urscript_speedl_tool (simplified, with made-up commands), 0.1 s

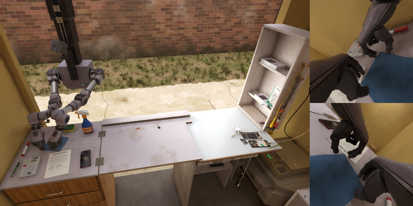R -829 1041 938, -2 100 -1, 38 -1 -92, 32, tips 15 23 125, 23 70 125, 5 70 125, -11 40 66, -27 38 59. L -720 1032 930, 2 100 -2, 52 0 85, 32, tips 15 -23 124, 23 -70 125, 5 -70 125, -11 -40 67, -27 -37 60. Base. Camera 1086, 0 57 82, 100 0 0

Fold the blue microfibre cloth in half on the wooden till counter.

right: speedl(in_tool([0.005, 0.000, 0.029, 0.00, 0.00, 0.00]), a=5)
right: rq_move(170)
right: set_thumb([0.000, 0.000, 0.000])
right: set_index([0.000, 0.000, 0.000])
right: set_middle([0.000, 0.000, 0.000])
right: set_ring([0.000, 0.000, 0.000])
right: set_little([0.000, 0.000, 0.000])
left: speedl(in_tool([0.002, 0.003, 0.047, 0.00, 0.00, 0.00]), a=5)
left: rq_move(170)
left: set_thumb([0.000, 0.000, 0.000])
left: set_index([0.000, 0.000, 0.000])
left: set_middle([0.000, 0.000, 0.000])
left: set_ring([0.000, 0.000, 0.000])
left: set_little([0.000, 0.000, 0.000])
set_base([0.000, 0.000, 0.00])
